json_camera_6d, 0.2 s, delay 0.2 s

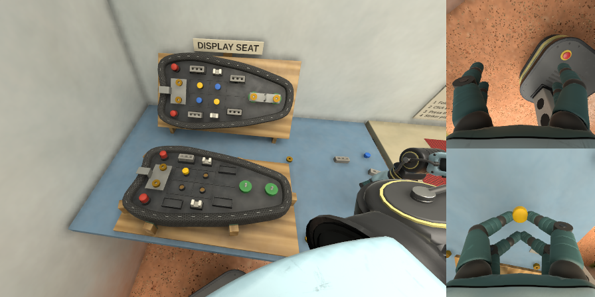R 510 174 628, 0 65 76, 22 74 -63, 16, tips 19 -17 130, 19 15 130, -19 5 127, -19 -5 127. L -286 789 600, 0 64 77, 54 -64 54, 112, tips 19 66 131, 19 -66 131, -19 -66 131, -19 66 131. Base. Head -29 50. Camera 1452, 0 -64 -77
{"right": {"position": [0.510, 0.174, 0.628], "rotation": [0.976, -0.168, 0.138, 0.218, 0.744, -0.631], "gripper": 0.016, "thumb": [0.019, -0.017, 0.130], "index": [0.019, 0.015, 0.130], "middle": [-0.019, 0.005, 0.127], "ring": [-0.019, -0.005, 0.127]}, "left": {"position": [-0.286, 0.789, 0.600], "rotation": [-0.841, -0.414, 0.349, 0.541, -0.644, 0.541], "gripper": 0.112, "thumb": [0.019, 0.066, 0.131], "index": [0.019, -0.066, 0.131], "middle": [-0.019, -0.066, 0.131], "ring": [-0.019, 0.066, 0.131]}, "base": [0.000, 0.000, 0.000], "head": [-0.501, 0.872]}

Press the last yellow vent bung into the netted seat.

{"right": {"position": [0.402, 0.099, 0.660], "rotation": [0.768, -0.489, 0.414, 0.641, 0.590, -0.491], "gripper": 0.001, "thumb": [0.019, 0.007, 0.117], "index": [0.019, -0.022, 0.105], "middle": [-0.019, -0.021, 0.108], "ring": [-0.019, 0.021, 0.108]}, "left": {"position": [-0.285, 0.789, 0.600], "rotation": [-0.841, -0.413, 0.350, 0.541, -0.643, 0.541], "gripper": 0.112, "thumb": [0.019, 0.066, 0.131], "index": [0.019, -0.066, 0.131], "middle": [-0.019, -0.066, 0.131], "ring": [-0.019, 0.066, 0.131]}, "base": [0.000, 0.000, 0.000], "head": [-0.501, 0.872]}
